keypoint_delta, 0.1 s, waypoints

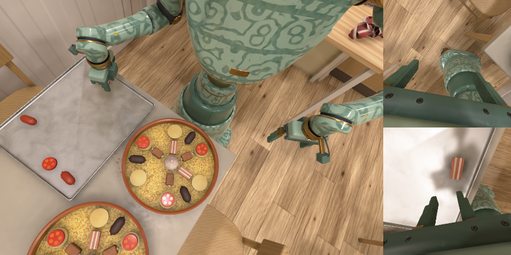R -198 700 421, 1 100 0, 13 0 99, 38. L 425 628 204, -1 100 0, -99 -1 12, 110. Base. Camera 1518, 14 93 35, 99 -15 0

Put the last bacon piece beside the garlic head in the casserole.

R471516528485500503512500497 L499500501501501498501500498 B500500500
